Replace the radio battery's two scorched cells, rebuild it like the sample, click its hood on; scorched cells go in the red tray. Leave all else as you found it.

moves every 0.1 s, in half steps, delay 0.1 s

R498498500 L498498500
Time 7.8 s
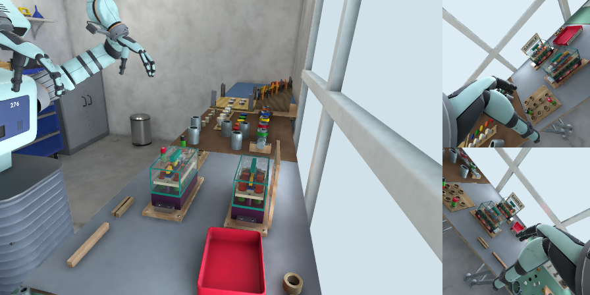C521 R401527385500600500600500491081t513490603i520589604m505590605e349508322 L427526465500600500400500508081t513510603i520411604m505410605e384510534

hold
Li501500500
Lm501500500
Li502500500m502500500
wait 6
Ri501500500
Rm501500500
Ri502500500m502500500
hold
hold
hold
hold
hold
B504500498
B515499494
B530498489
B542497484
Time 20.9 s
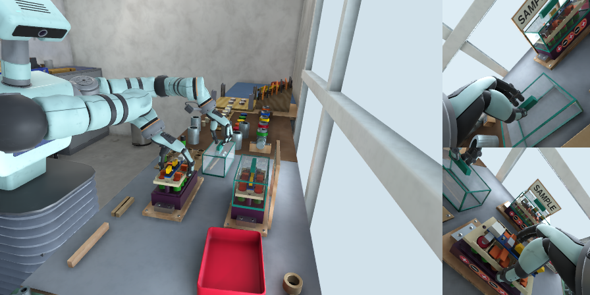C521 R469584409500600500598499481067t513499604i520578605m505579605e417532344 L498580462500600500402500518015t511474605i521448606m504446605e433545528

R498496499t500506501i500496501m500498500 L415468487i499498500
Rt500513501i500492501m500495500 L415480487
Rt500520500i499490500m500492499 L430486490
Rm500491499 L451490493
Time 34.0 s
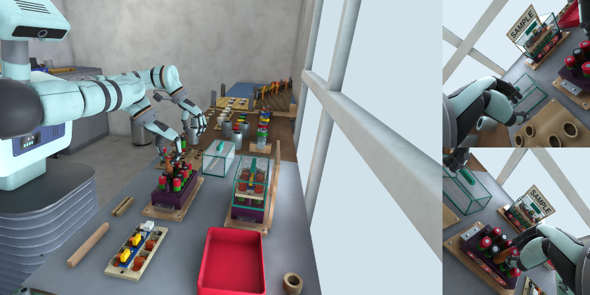C521 R464576411500600500598500481012t513526604i520552605m504551605e415526345 L475572458500600500402500518026t512480605i520442606m505441605e428537534

hold
hold
hold
hold
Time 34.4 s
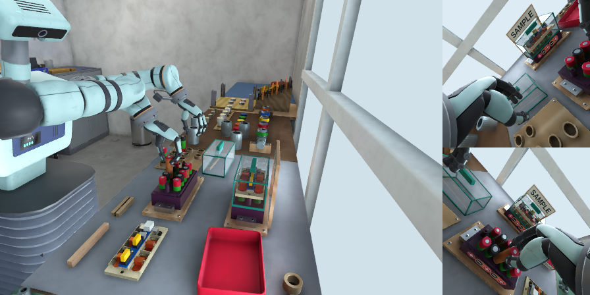C521 R464576411500600500598500481012t513526604i520552605m504551605e415526345 L475572458500600500402500518026t512480605i520442606m505441605e428537534

hold
hold
hold
hold
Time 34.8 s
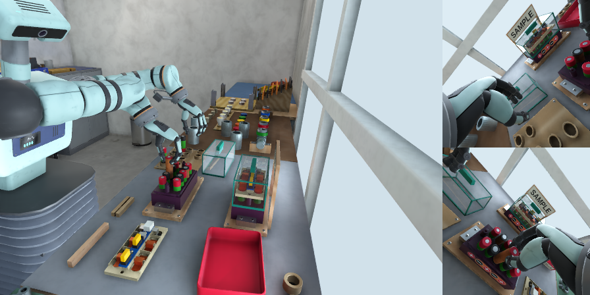C521 R464576411500600500598500481012t513526604i520552605m504551605e415526345 L475572458500600500402500518026t512480605i520442606m505441605e428537534

Rm500491496
hold
hold
hold
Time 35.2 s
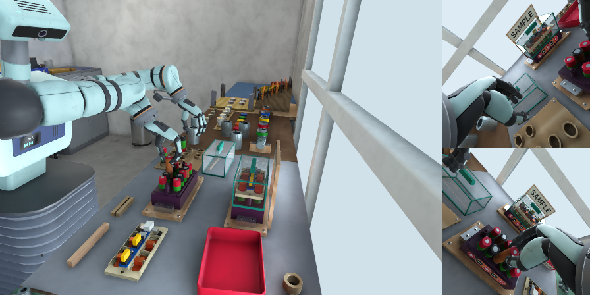C521 R464576411500600500598500481012t513526604i520552605m504551605e415526345 L475572458500600500402500518026t512480605i520442606m505441605e428537534

hold
hold
hold
hold
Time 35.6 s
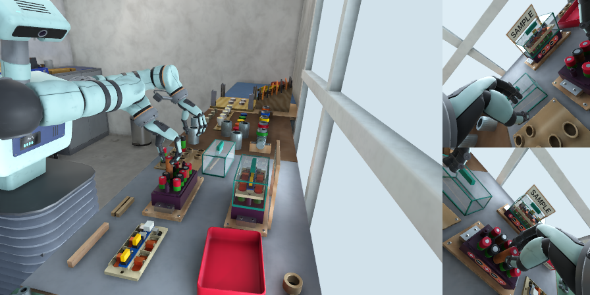C521 R464576411500600500598500481012t513526604i520552605m504551605e415526345 L475572458500600500402500518026t512480605i520442606m505441605e428537534

hold
hold
hold
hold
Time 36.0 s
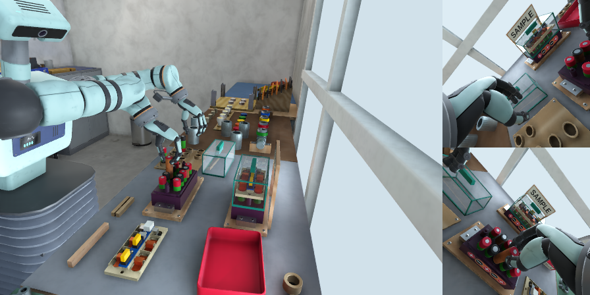C521 R464576411500600500598500481012t513526604i520552605m504551605e415526345 L475572458500600500402500518026t512480605i520442606m505441605e428537534

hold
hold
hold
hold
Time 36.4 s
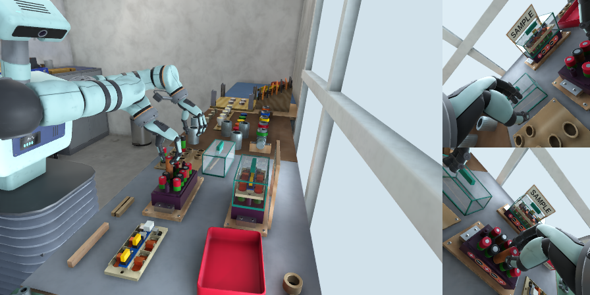C521 R464576411500600500598500481012t513526604i520552605m504551605e415526345 L475572458500600500402500518026t512480605i520442606m505441605e428537534

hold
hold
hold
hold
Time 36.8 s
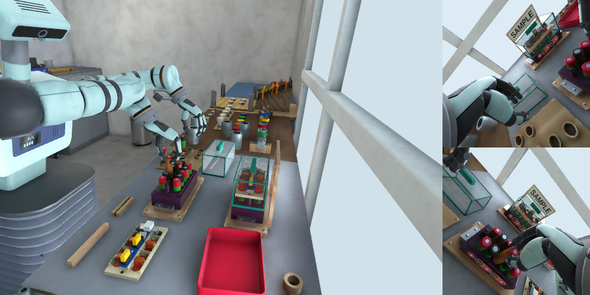C521 R464576411500600500598500481012t513526604i520552605m504551605e415526345 L475572458500600500402500518026t512480605i520442606m505441605e428537534

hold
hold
R498478499t502520493m501492497
R497456497t502518493m501493497
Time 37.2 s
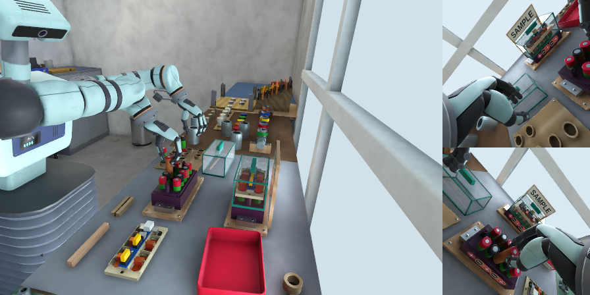C521 R464576411499600500598500481012t513526604i520552605m504551605e415526345 L475572458500600500402500518026t512480605i520442606m505441605e428537534

R502434489501500498500t502517494i498490497
R507432476504502499500i498491497m499493497
R518454444510506498500t502516495
R529484415513508495500m499494497
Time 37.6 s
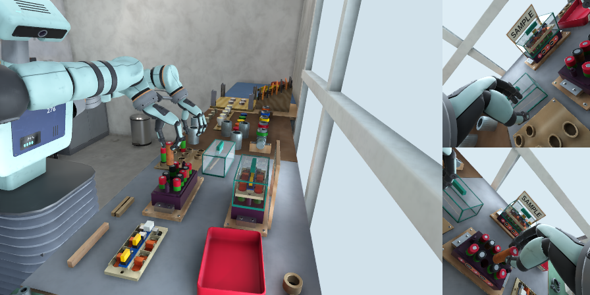C521 R465564408500600502598500480013t513526604i520552605m505551605e413520343 L475572459500600500402500518026t512480605i520442606m505441605e428537534

R536498399515510492500t502515495e470542427
R536502399515512492500e468540434
R539504403515512494500e468536444
R544504407515512494500
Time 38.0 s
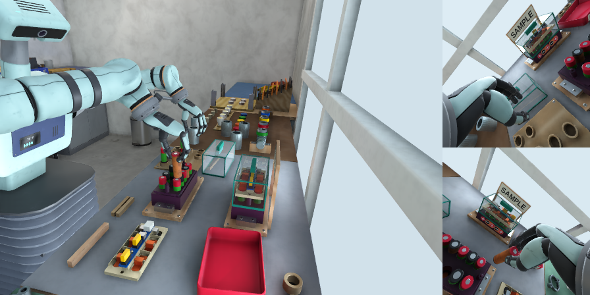C521 R474564387505599514596498472013t513526604i520552605m505551605e406527328 L475572458500600500402500518026t512480605i520442606m505441605e428537534

R554508413517512492500
R559510418519512492500
R567514425519514492500
R572516432519514492500
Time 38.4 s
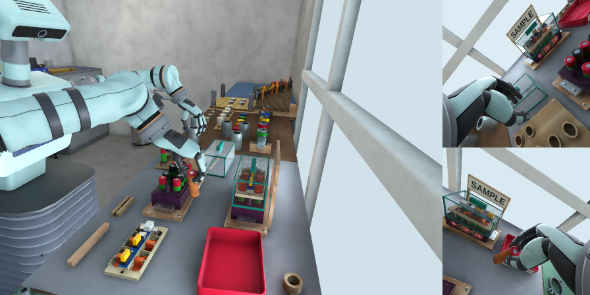C521 R486566368512596526593498463013t513526604i520552605m505551605e400534320 L475572458500600500402500518026t512480605i520442606m505441605e428537534

R578518439519514492500t501514496i499491497
R579520442521514491500
R576524449521514491500
R568528455516514490500
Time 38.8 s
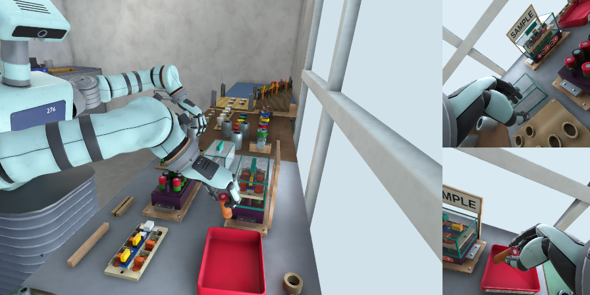C521 R504571355520590539589500454013t513526604i520552605m505551605e404542322 L475572458500600500402500518026t512480605i520442606m505441605e428537534

R545534471511510493500
R522538487
R508528498
R500516502
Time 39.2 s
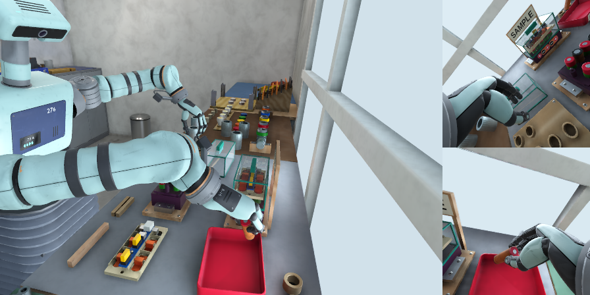C521 R513579349525587543586501449013t513526604i520552605m505551605e408548327 L475572458500600500402500518026t512480605i520442606m505441605e428537534

hold
R497498503500500498500
hold
R496496501
